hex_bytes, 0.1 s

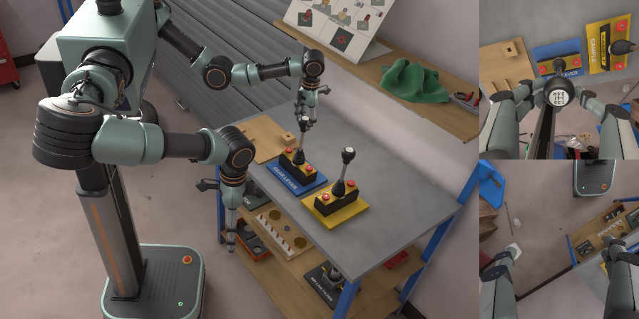R -3 772 621, 0 100 0, 3 0 100, 126, tips 0 -75 146, 12 74 147, -12 74 147. L 249 878 1165, 0 100 1, 31 0 -95, 41, tips 0 30 146, 12 -28 147, -12 -27 147. Base. Camera 1152, 1 68 74, 100 -2 0

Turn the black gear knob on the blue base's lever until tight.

8008008008008008000008008008008008008008008008007FC80280A7FF803A80CD980079D7DC8008437E88008437EA800800800
